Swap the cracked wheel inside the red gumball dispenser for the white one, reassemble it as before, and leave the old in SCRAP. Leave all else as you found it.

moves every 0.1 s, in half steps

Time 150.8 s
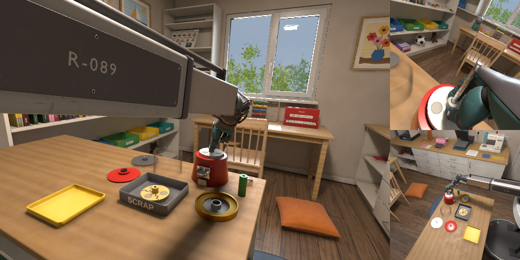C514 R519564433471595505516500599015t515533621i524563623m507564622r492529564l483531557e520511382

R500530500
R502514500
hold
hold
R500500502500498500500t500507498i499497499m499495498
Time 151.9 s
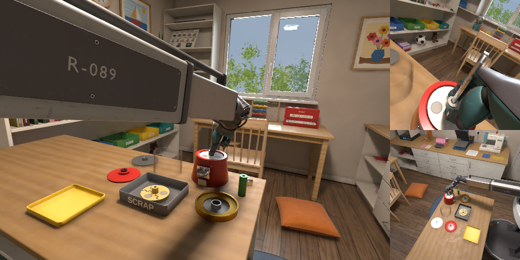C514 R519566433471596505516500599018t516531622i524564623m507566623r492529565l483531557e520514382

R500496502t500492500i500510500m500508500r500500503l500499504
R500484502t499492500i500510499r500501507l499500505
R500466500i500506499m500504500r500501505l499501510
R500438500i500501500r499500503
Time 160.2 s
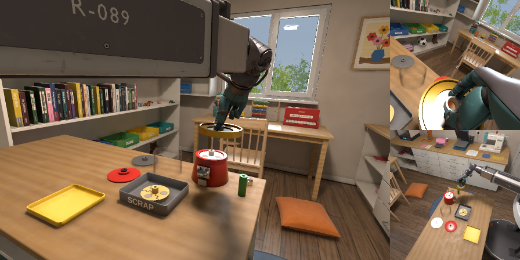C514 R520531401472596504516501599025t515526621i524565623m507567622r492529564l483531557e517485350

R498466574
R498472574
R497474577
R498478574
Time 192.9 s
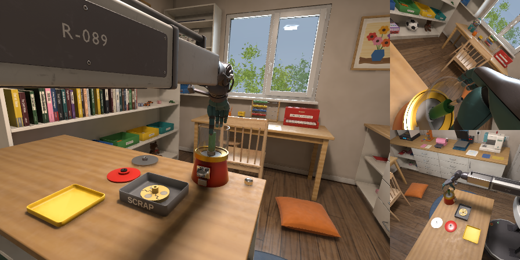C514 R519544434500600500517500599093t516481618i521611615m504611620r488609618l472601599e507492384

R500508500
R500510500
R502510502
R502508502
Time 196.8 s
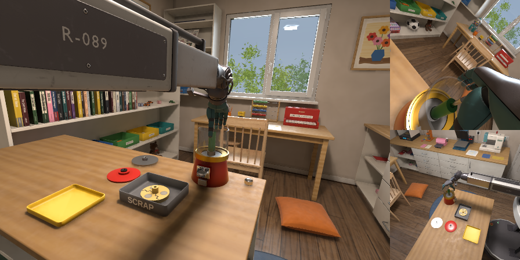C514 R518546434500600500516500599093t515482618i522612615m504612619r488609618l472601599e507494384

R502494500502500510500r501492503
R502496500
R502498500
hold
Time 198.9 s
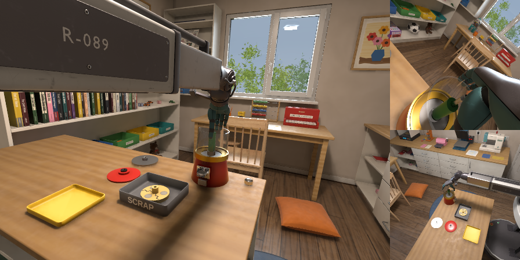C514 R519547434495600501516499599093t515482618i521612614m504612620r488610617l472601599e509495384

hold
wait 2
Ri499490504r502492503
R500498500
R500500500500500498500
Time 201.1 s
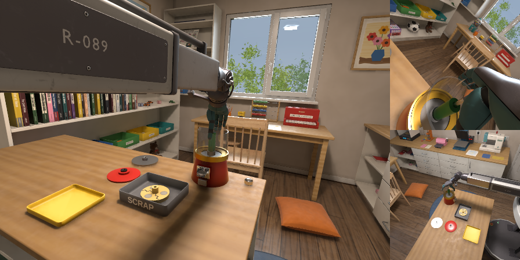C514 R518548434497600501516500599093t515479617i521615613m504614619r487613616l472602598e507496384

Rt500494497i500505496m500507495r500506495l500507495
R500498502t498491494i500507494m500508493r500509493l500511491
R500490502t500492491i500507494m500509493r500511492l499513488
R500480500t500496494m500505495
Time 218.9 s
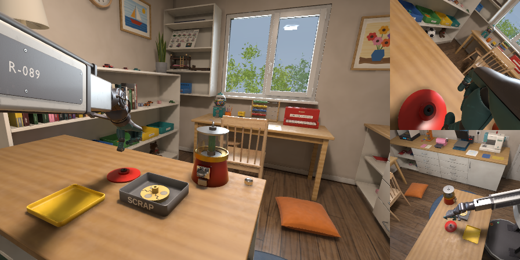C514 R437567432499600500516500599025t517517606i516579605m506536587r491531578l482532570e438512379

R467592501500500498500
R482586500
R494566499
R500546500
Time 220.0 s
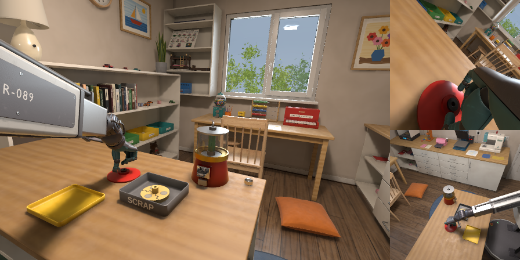C514 R431588431500600500516500599025t517517606i516579605m506536587r491531578l482532570e433529380

hold
R504500501
hold
hold
R502512500
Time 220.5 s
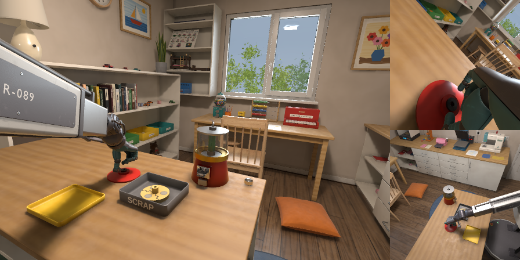C514 R432588431500600500516500599025t517517606i516579605m506536587r491531578l482532570e433529380

R500524500t500502499i500498500
R500526500t500505498i500495500
R502520502
R502510502t501504498i501495500
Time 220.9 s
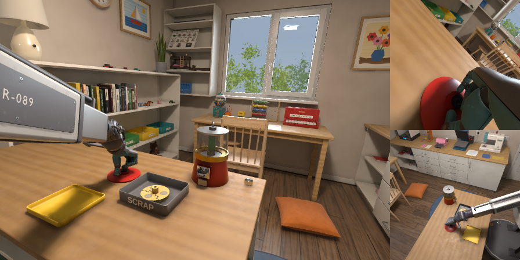C514 R432593431500600500516500599019t517521605i517575605m506536587r491531578l482532570e433533380

R502504500t501504499i501495500
Rt500505499i501495498m500500498r500500498l500500499
Rt500509498i501491497m500498496r500499496l501499497
Rt500505499i501495498m500498496l501499496
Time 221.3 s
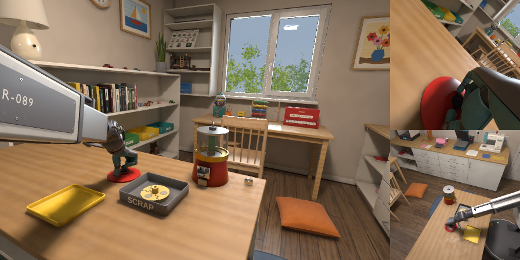C514 R432593431500600500516500599016t517522605i517573604m507535584r492531576l482531568e433533380

Rt500504499i500497499m500498496r500499496
Rm500499497r500499496l501500498
Rt500506498i500495499m500500497r500499496l501500498
hold
R502502502498500500500t501508498i501493499m500500497r500500497l501500499
hold
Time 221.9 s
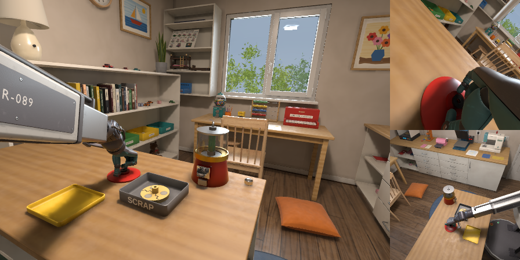C514 R432593431500600500516500599016t517522605i517573604m507534579r492530572l483531564e433533380

Rt501509497i501492498m500499498r500500497l501500499
hold
Rt501511496i502490497m500499498r500500496l501500498
hold
Rt501513495i502489496m500500497r500500496
hold
Rt501514495i502487496m500500498r499500497l501500499
hold
R502500502t501515494i502486495m500500498r500500496l501500499
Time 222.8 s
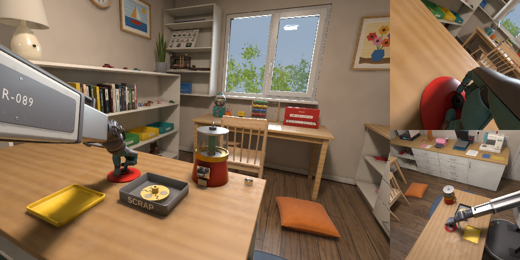C514 R432592431500600500516500599015t517522605i518572605m507533574r492529567l483531560e433533380

R502486502
R502466502t500514494i501487495m500500497l500500498
R508436500t500512495i501488495r499500497
R516412500t500513494i502486494
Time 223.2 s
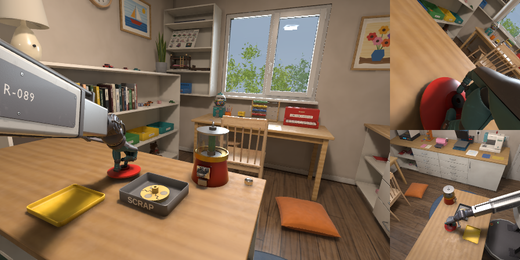C514 R432586432500600500516500599015t517523605i517573605m507533571r492529564l483531557e434527380

R531400499t501515494i503485493m500500499l501500500
R543400500t501516494i503484493
R562408502
R575418504
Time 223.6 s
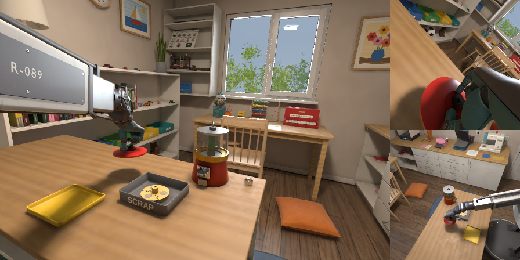C514 R441565432500600500516500599015t517523605i517573605m507533570r492529564l482531557e441510379

R587428503
R593436503
R599440502
R597442503
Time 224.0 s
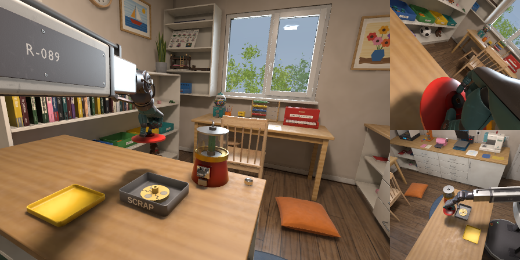C514 R457553432500600500516500599015t517523605i517573605m507533570r492529564l482531557e456499380

R597440503
R597440503
R597442503
R597440503
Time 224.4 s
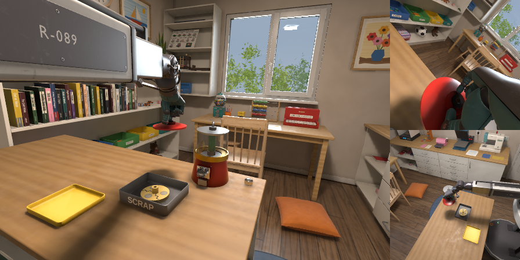C514 R480539433499600500516500599015t517523605i517573605m507533570r492529564l482531557e473488380

R595442503
R595442503
R597440503
R595444503
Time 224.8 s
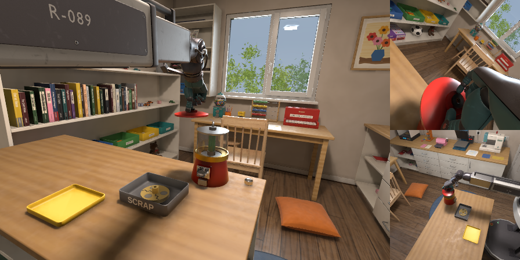C514 R500527433499600500516500599015t517523605i517573605m507533570r492529564l482531557e490478382

R589460502
R579482503
R558514501
R537538502
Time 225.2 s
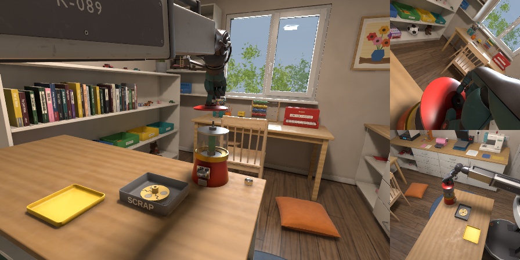C514 R516523434499600500516500599015t517523605i517573605m507533570r492529564l482531557e504475383

R519544502
R506538501
R502522500
hold
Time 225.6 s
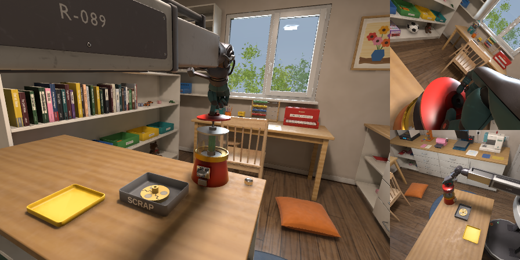C514 R518531434499600500516500599015t517523605i517573605m507533570r492529564l482531557e506481383

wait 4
R500498500
hold
hold
R500500500
R500502500500500498500
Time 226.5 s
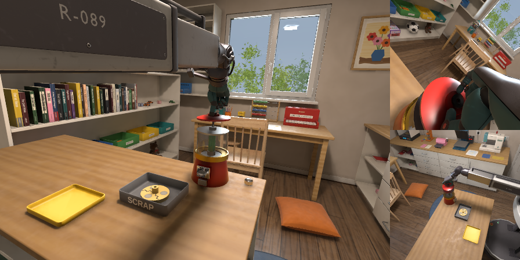C514 R518531434500600500516500599015t517523605i517573605m507533570r492529564l482531557e506481383

R500504500
R500506500
R500508500
R500510500
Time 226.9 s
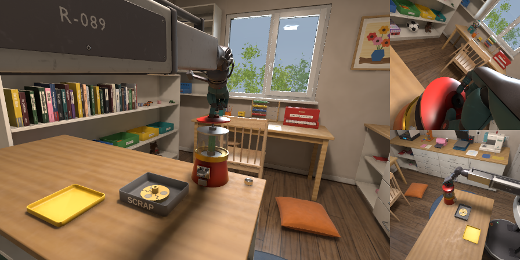C514 R518533433500600500516500599015t517523605i517573605m507533570r492529564l482531557e506483383

R500510500
R502510500
R502508500
R502508500
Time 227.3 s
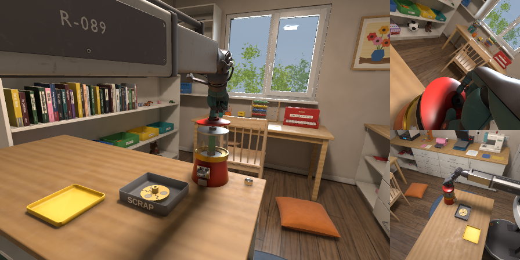C514 R518535433500600500516500599015t517523605i517573605m507533570r492529564l482531557e506485383

R500510500
R500510500
R500510500t500515494i503483492
R500510500
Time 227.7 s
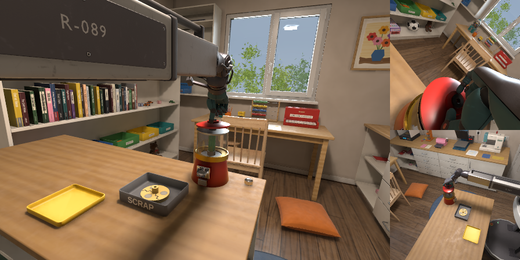C514 R518538433500600500516500599015t517523605i517573605m507533570r492529564l482531557e506487383

R500508502
R500508502
R500510500
R500510500
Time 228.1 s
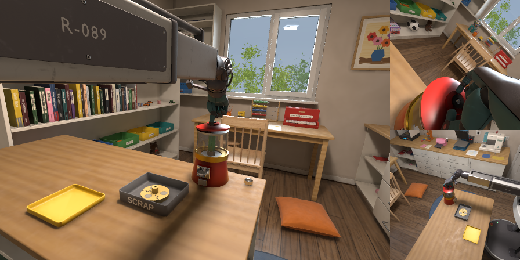C514 R518540433500600500516500599015t517523605i518573605m507533570r492529564l482531557e506489383

R500510500
R500510500
R500508500
hold
R500498502
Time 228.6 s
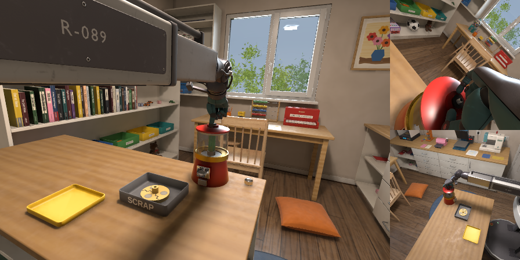C514 R518542433500600500516500599015t516523605i518573605m507533570r492529564l482531557e506490383

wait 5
Rt501508498i501492497
Rt501500500i500501500r500501500l501500500
Rt500499500r500500499l501500500
Rr500499500l500500501
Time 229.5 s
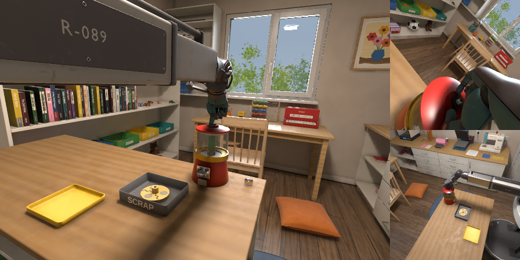C514 R518541434500600500516500599016t517522606i518573605m507533570r492529564l483531557e506490383

R502500500t500499500i500502500r500499500l500500501
R502500500t499496501i499504500m500501506r500500504l500499504
Rt499495501i499506500m500501511r500499506l500501509
R502496500i499504500m500502511r499502509l500501506
R502488500m500502509l501501504
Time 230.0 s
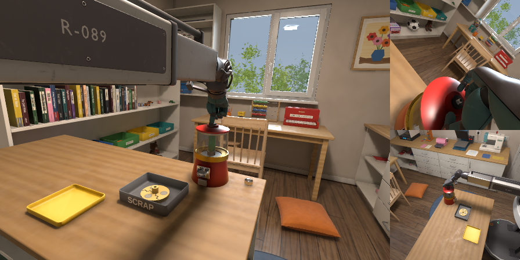C514 R518541433500600500516500599022t516518607i517578605m507534578r492528569l482530563e506490383

R500476500m500502506r499501504l501500505
R500462500r500501503l500501502
R500452500m499501502r500501503l500501502
R502456502r500501502l500501502
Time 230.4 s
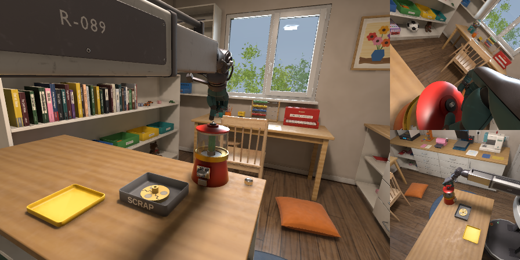C514 R518534433501600500516500599025t516517607i517579605m507536586r491531576l482531567e506484383

R502468502r500501502l500501504
R502482500m500500501
R500496500
hold
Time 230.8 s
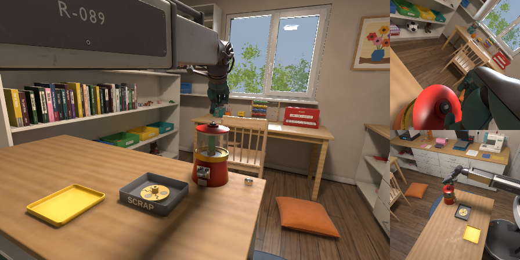C514 R518529433501600500516500599025t516517607i517579605m506536587r491532578l482532570e506480383

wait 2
Rt501498503i499504505
Rt501492510i498511512
Rt501483514i499519513
Rt499478511i500520507
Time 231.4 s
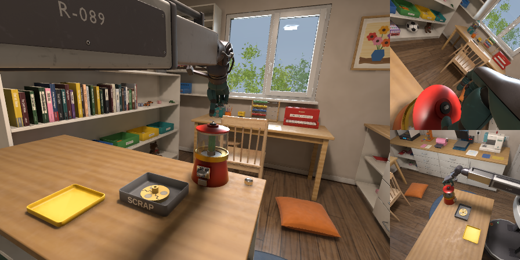C514 R518529433501600500516500599039t517509616i515590617m506536587r491532578l482532570e506480383

Rt499482505i501512502
Rt501489502i501506500
Rt501495500i500502500
Rt500498500
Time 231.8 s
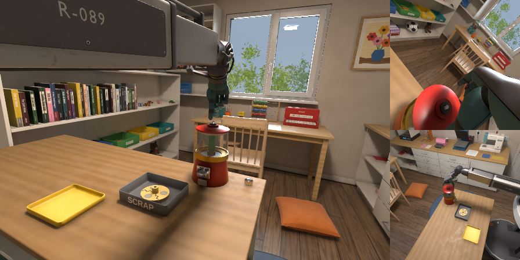C514 R518529433501600500516500599064t517490622i516604618m506536587r491532578l482532570e506480383

R502498500t498502500i500498501
R506486499t498506500i500495502
R516476496500498500500t499509500i500492502
R541476491500492500500t499510500i499491503
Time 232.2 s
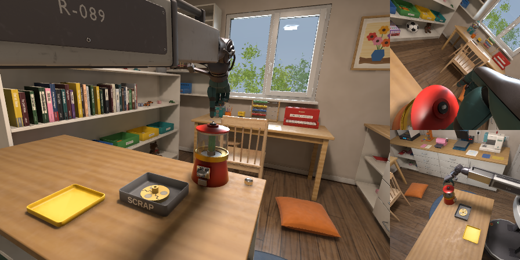C514 R519527433501600500515500599056t515496622i516599620m506536587r491532578l482532570e507478383

R566480485500484500500t500511500i500491502
R589486478500480502500t500511500i500493502
R603490475500478502500t500510500i500492501
R607500474500476500500t500508500i500491501
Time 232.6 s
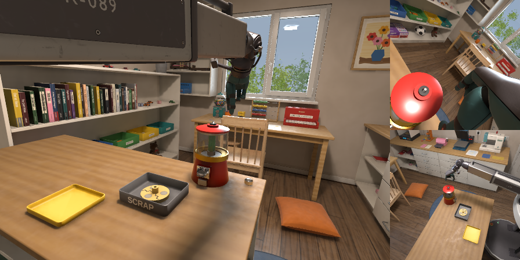C514 R536523429500600500502500600039t515509622i515589622m506536587r491532578l482532570e525475380

R601518475500478500500t500506500
R583548479500482500500t500505500i500493501
R562576484500486500500t500504500i500494500
R533594492t500496500i500494500m500500499r500499499
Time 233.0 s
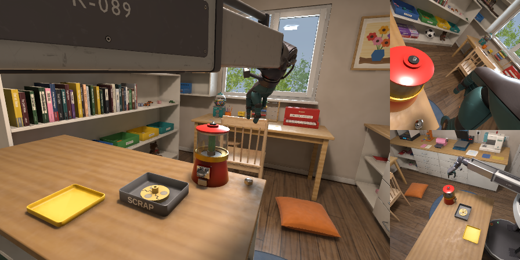C514 R554532424500600500488500599027t515516622i516579623m506536587r491532578l482532570e545483378

R516606498t501504499i501487499m500499497r500499496l501500498
R504612501t500498500i499502500m500501500r500500499l500500501
R500612500t500503500i499503500m500501501
R498610500m500501502r500500501
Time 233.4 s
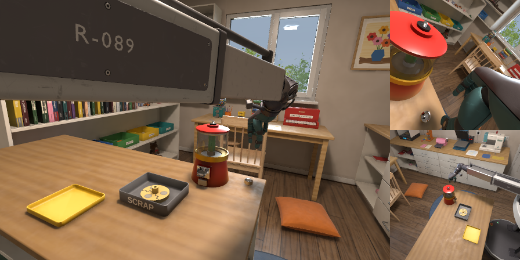C514 R556555423500600500487500599026t515515622i515576623m506536586r491531578l482532570e547502378

R498610502500498500500
R500604502
R502598500
R500576500
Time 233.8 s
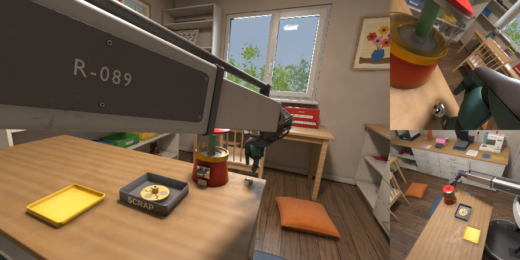C514 R556578424499600500486500599025t516517622i515577623m506537587r491531578l482532570e547522378

R500550500
R500524500
hold
hold
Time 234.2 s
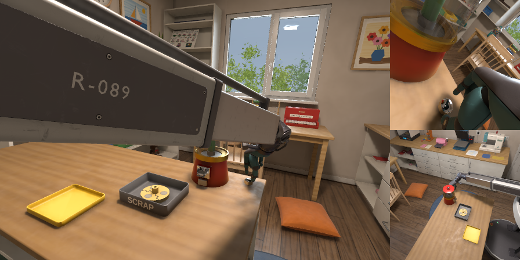C514 R555585423499600500487500599025t516517622i515577623m506537587r491531578l482532571e547528378

hold
R500514502500500498500
R499530504t500503500i500498500
R499536504t500506500i500494500
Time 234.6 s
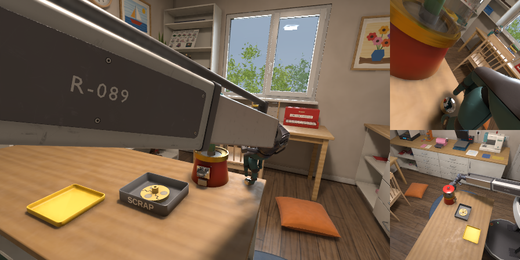C514 R555589424500600500487500599023t516518622i515576623m506537587r491531578l482532571e547530379

R500530502t500509500i500491500
R500518500t500510500i500494500
Rt499504500i500494500
Rt499499500i500497500
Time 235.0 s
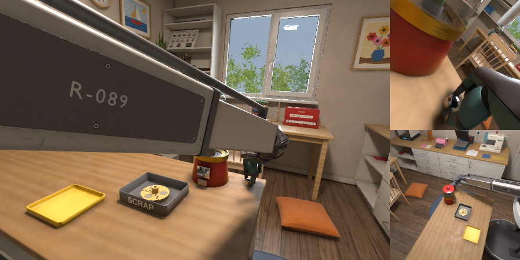C514 R555592424500600500487500599013t515525623i515569623m506537587r491531578l482532571e547534379

Rt500504498i501491499m500499498r500500498l501500499
Rt502512496i502486498m500498496r500499496l501499497
Rt502517495i502484497m500498496l502499496
Ri502486497m500498496r500499496l502499496
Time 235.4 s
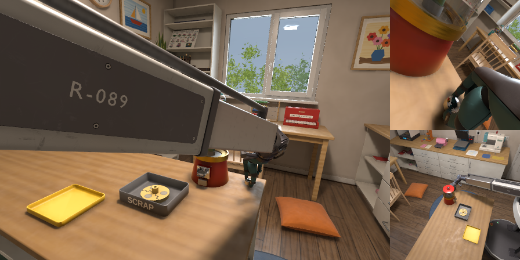C514 R555592424500600500487500599011t516524622i515566623m506535584r492531576l482531568e547534379

Rt501519495i502485497m501498496r500499496l502500496
Rt501518495m501498496r500499496l501499496
Rt501517495m500499496r500499496l501499496
Rm500499496r500499496l501499496
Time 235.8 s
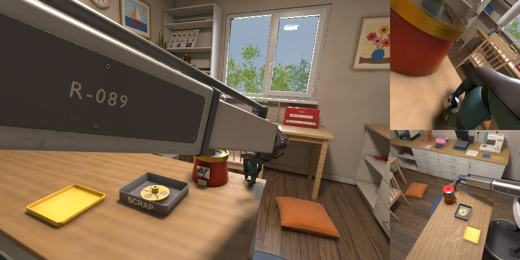C514 R555592424500600500487500599009t515525622i515566623m507533578r492529571l484530562e547534379

Rm500499496r500499496
R500498500m500499496r500499496l500500498
R500486500m500499496r500499496
R500468502
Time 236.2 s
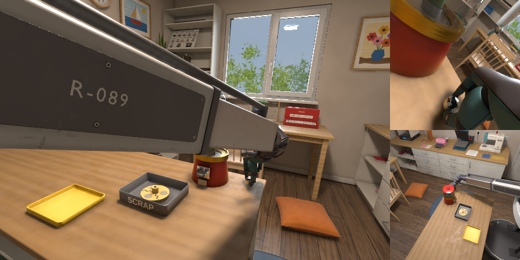C514 R555590424500600500487500599009t515525622i515566623m507532574r492528567l483530559e547533379

R500442502m500500497r500500496l500501499
R500420500
R500406498
R500400498t502517495m500501498r500501498l501501500
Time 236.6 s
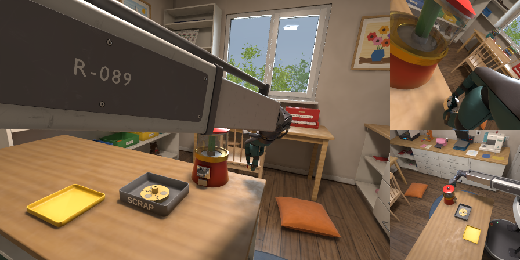C514 R555573424501600500487500599009t515525622i515566623m507532572r492528565l483530557e547519378

R500398500
R500396502
R498398502498500500500
R494398501
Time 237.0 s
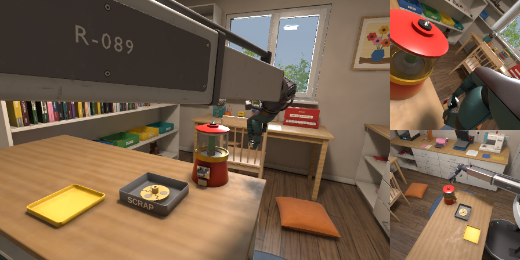C514 R555551424500600500487500599009t516525622i515566623m507533570r492529565l483531557e546500378

R482402504500492500500
R467406509500484500500
R448424516500476500500
R433444519500470500500
